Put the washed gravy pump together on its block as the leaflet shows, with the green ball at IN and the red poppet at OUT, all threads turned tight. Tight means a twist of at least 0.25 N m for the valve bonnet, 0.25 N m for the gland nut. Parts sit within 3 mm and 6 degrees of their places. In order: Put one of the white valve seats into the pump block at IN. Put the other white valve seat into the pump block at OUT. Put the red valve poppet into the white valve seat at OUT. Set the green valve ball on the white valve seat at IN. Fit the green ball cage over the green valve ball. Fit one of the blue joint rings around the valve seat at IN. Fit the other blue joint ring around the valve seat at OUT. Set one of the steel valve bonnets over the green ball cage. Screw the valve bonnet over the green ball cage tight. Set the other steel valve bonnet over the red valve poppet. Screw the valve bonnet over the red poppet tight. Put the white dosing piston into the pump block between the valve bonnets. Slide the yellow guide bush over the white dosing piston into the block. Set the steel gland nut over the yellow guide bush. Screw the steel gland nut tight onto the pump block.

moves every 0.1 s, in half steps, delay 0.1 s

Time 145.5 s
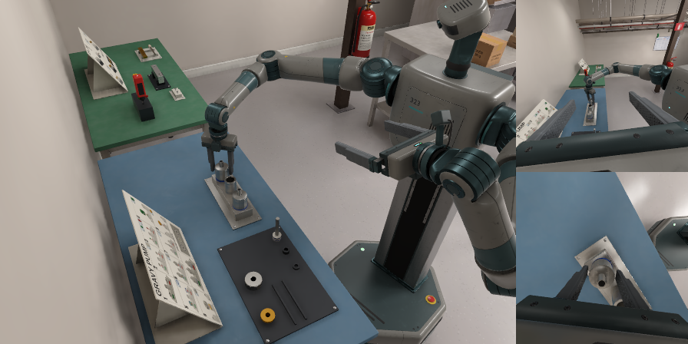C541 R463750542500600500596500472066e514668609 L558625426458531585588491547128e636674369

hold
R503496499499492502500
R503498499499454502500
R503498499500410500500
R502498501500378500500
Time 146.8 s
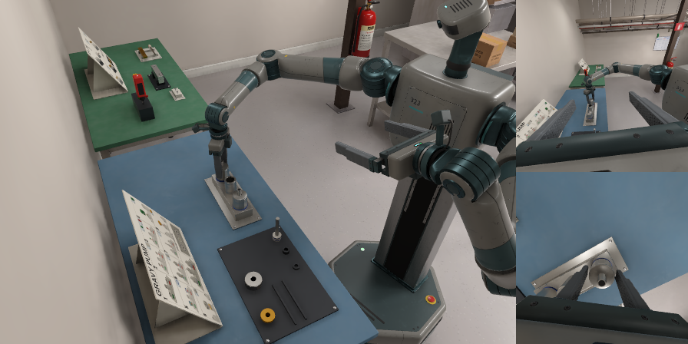C541 R463750542500600500500500600066e513667609 L558625426458531585588491547128e636674369

R504496501500362500500e496496494
R504496501500360500500
R504496501500360500500
R503496499500360500500
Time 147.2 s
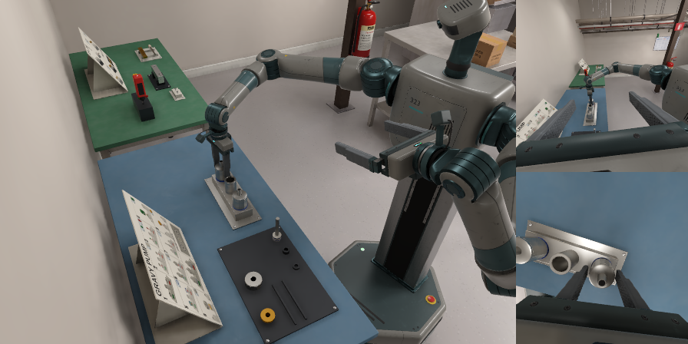C541 R463750542500600500427500568066e513666609 L558625426458531585588491547128e635674369

R503498499500362500500
R503498499500362500500
R503498499500362500500
R503496499500360500500
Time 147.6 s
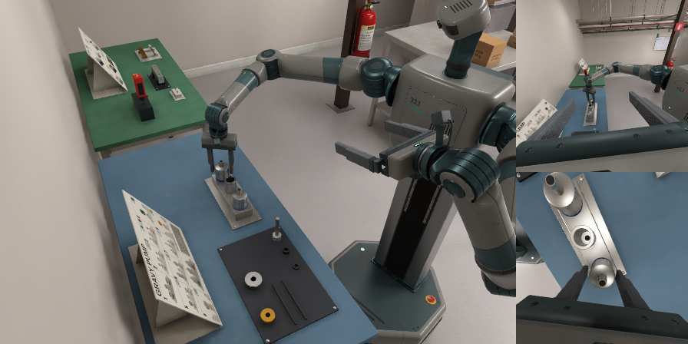C541 R463750542500600500400500493066e513666609 L558625426458531585588491547128e635674369

R502496501500360500500e496492494
R502496501500360500500
R502496501500362500500
R504498501500362500500
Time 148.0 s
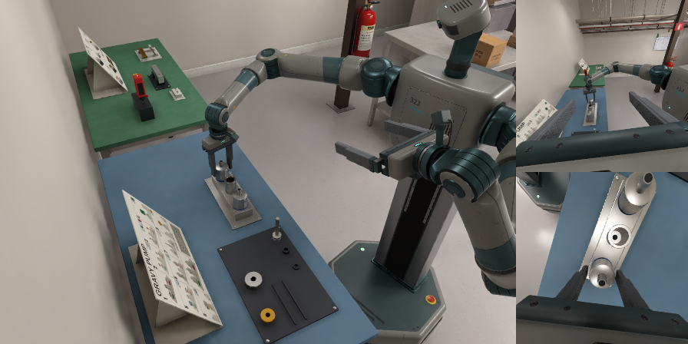C541 R463750542500600500437500422066e513665609 L558625426458531585588491547128e635674369

R504498501500362500500
R504498501500360500500
R503498499500360500500
R503496499502360501500
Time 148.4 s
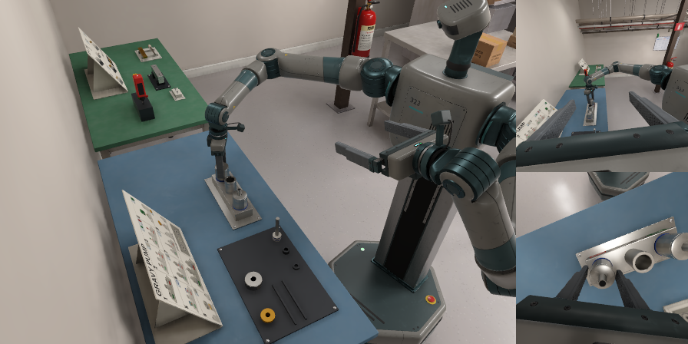C541 R463750542500600500515500401066e513665609 L558625426458531585588491547128e635674369

R503496499502368501500
R503496499500406500500
hold
R502498501499484502500
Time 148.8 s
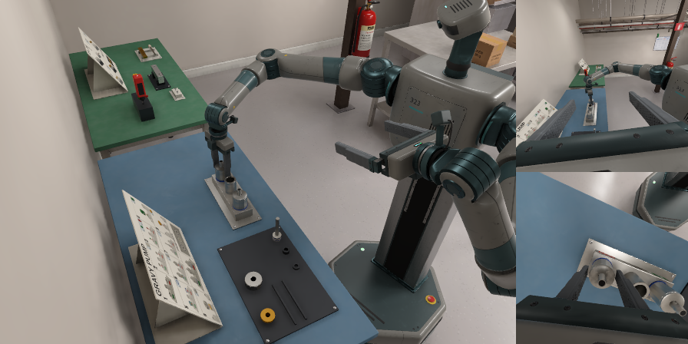C541 R463750542500600500567500426066e513666609 L558625426458531585588491547128e635674369

R504498501499496502460
R504498501499500502460
R504496501500500500460
R504496501500500500490
R504498501500508500490
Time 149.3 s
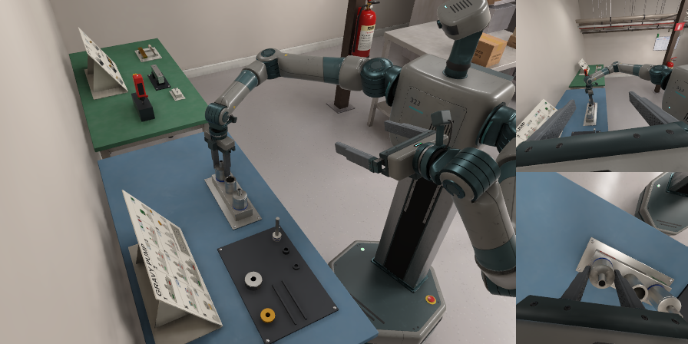C541 R463750542500600500570500428056e513666609 L558625426458531585588491547128e636674369

R504498501500546500490
R504498501500590500500
R504498501500622500500e494498492
R504498501500636500500
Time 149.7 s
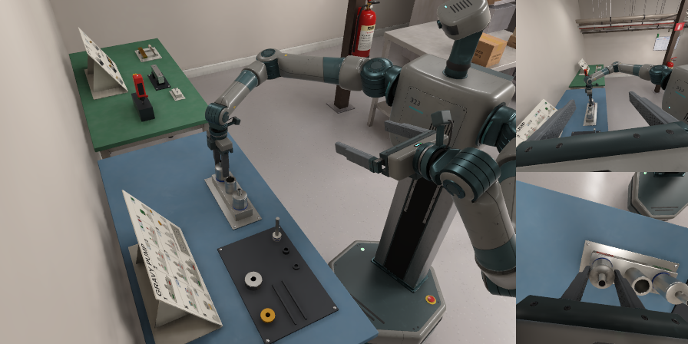C541 R463750542500600500535500406056e513666609 L558625426458531585588491547128e636674369

R504498501500638500500
R504498501500640500500
R504498501500640500500
R504498501500640500500
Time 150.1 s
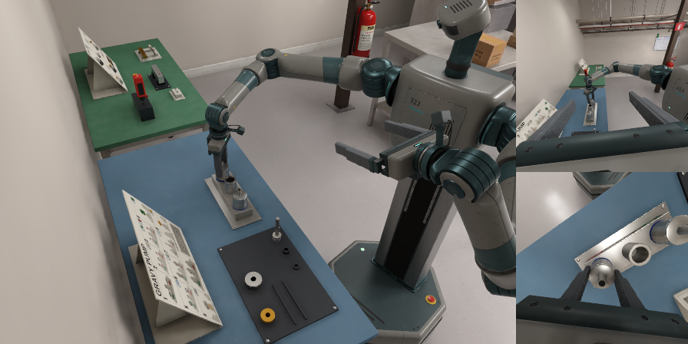C541 R463751542500600500455500411056e513666609 L558625426458531585588491547128e635674369

R504498501500638500500
R504498501498638499500
R504498501498640499500e499500497
R504498501498640499500
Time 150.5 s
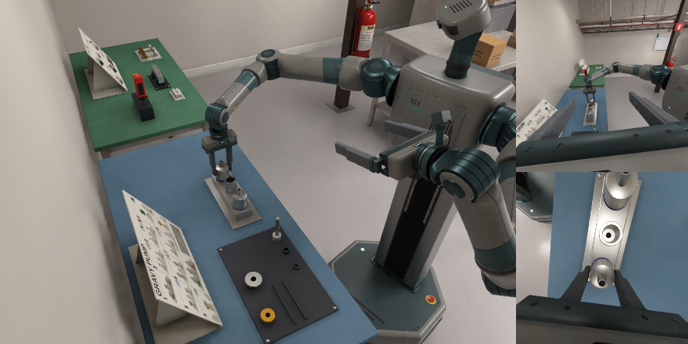C541 R463751542500600500404500472056e513666609 L558625426458531585588491547128e635674369

R504498501500640500500
R504498501500640500500
R504498501500640500500
R504498501500638500500
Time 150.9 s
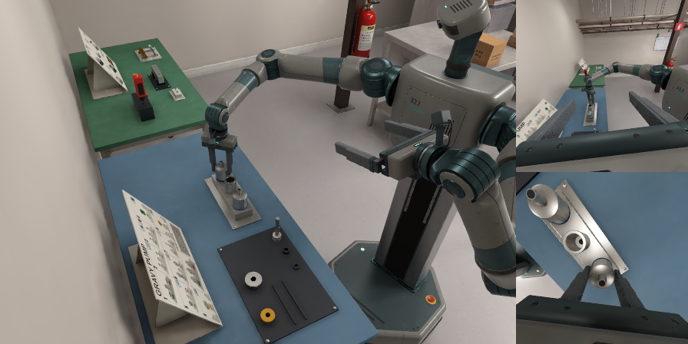C541 R463751542500600500414500552056e513667609 L558625426458531585588491547128e635674369

R504498501500638500500
R504498501500638500500e498502495
R504498501500640500500
R504498501500640500500
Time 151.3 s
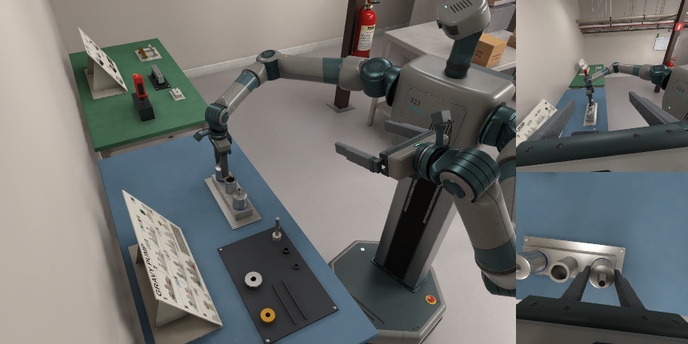C541 R463751542500600500479500598056e513667609 L558625426458531585588491547128e636674369

R504498501500640500500
R504498501500640500500
R504498501500640500500e499500497
R504498501500640500500
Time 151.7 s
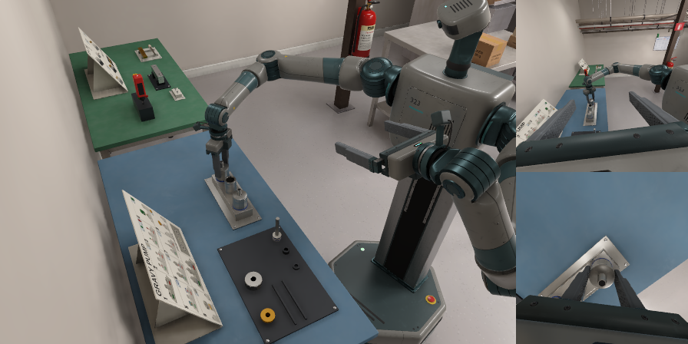C541 R463751542500600500558500582056e513667609 L558625426458531585588491547128e636674369

R504498501500638500500
R504498501500638500500
R504498501500640500500
R504498501500632500500
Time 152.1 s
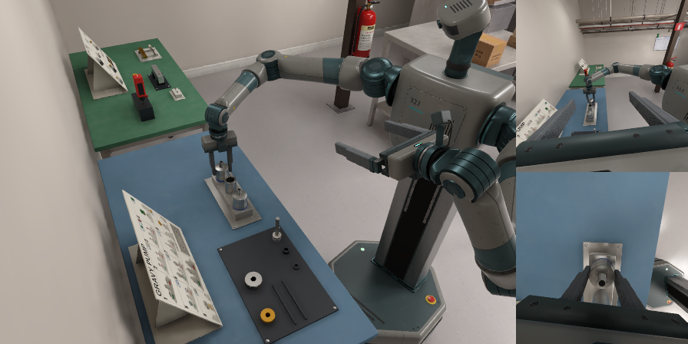C541 R463751542500600500599500514056e514668609 L558625426458531585588491547128e636674369

R504498501500594500500
R504498501500550500500
hold
hold
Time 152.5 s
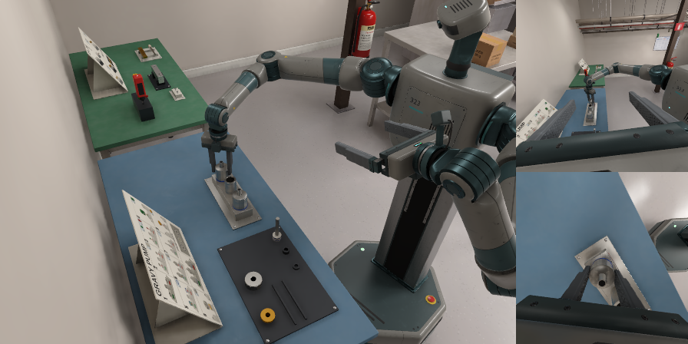C541 R463751542500600500596500472056e514668609 L558625426458531585588491547128e636674369

hold
hold
R504498501500500500510
hold
R503496499
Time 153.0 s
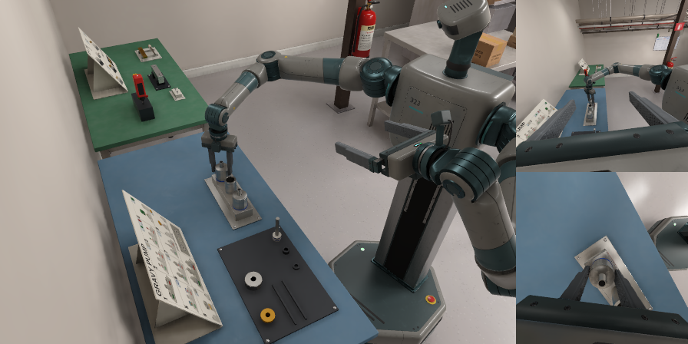C541 R463751542500600500596500472066e514668609 L558625426458531585588491547128e635674369

hold
R503496499499474502500
R503496499499432502500
R502496501500392500500e496494494
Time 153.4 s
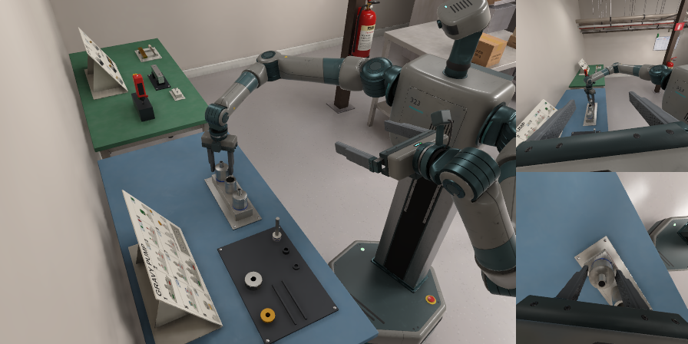C541 R463751542500600500598500479066e514668609 L558625426458531585588491547128e635674369

R503496499500370500500
R503496499500364500500
R503498499500362500500
R504498501500362500500
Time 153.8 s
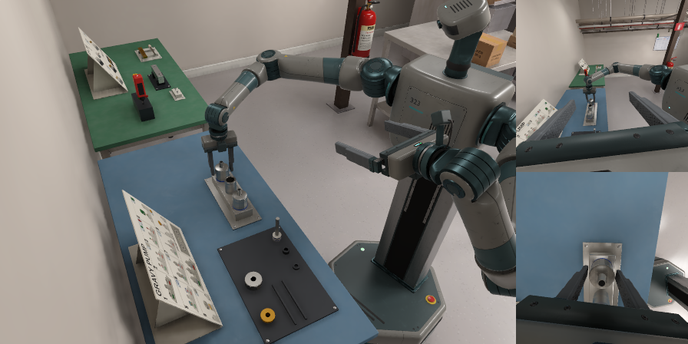C541 R463751542500600500586500551066e513667609 L558625426458531585588491547128e635674369

R504498501499362502500
R502498501499364502500
R503498499499364502500
R503496499500362500500
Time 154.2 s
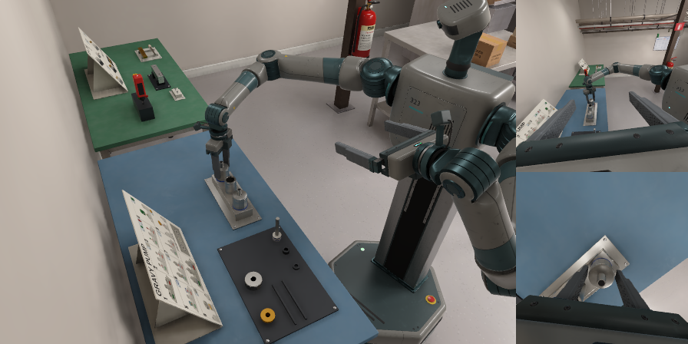C541 R463751542500600500523500597066e514667609 L558625426458531585588491547128e635674369

R503496499500362500500e494496492
R503496499500362500500
R502496501499362502500
R504498501499362502500
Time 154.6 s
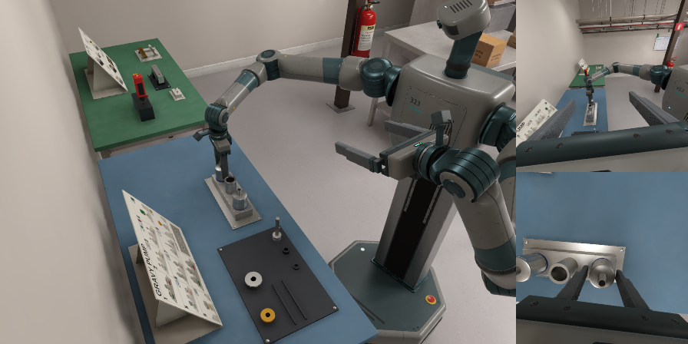C541 R463751542500600500445500583066e513666609 L558625426458531585588491547128e635674369

R504498501500362500500
R504498499502362501500
R503496499500364500500
R503496499500364500500
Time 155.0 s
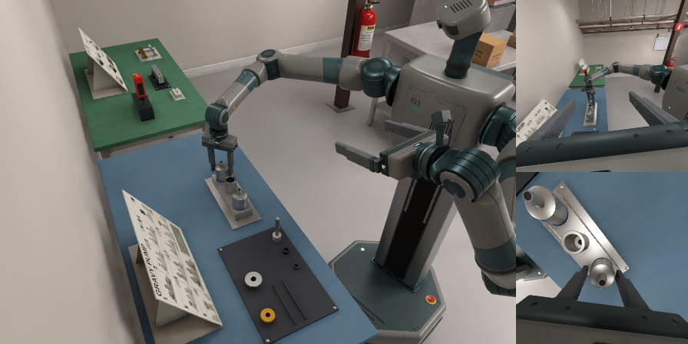C541 R463751542500600500401500517066e513667609 L558625426458531585588491547128e635674369

R502496501500362500500e494496492
R502498501500362500500
R502498501500362500500
R504498501500388500500
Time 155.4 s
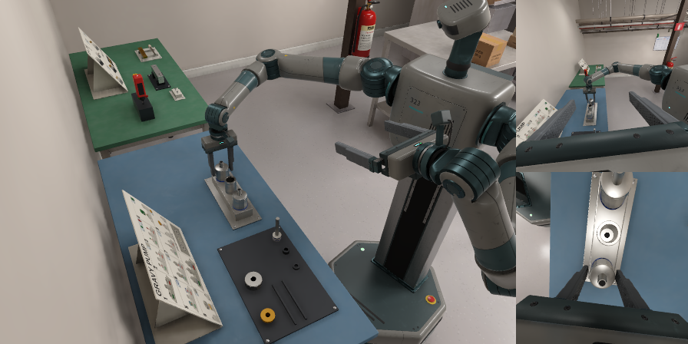C541 R463751542500600500420500440066e513666609 L558625426458531585588491547128e636674369

R504498499500430500500
hold
hold
R502496501499498502460
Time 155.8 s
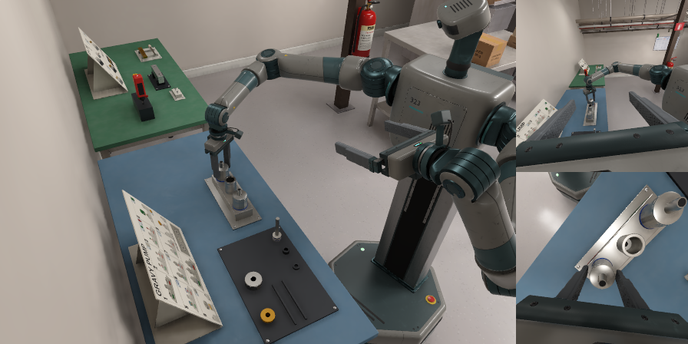C541 R463751542500600500450500413066e513666609 L558625426458531585588491547128e636674369

R502496501499500502460
R502496501500500500460
R504496501500500500490
R504496501500524500490
